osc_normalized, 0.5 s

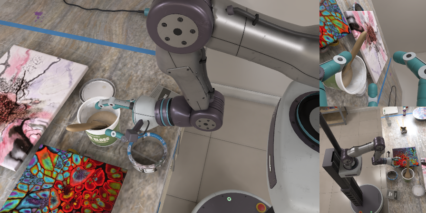R 493 33 237, 94 7 -35, 27 -78 56, 63, tips 0 -39 123, 33 19 123, -33 19 123. Camera 278 357 785, 16 -56 -81, -96 -28 0

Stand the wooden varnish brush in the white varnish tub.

[-0.006, -0.001, 0.015, -0.007, 0.016, 0.001, -0.08, 0.000, 0.000, 0.000, 0.000, 0.000, 0.000, 0.000, 0.000, 0.000]
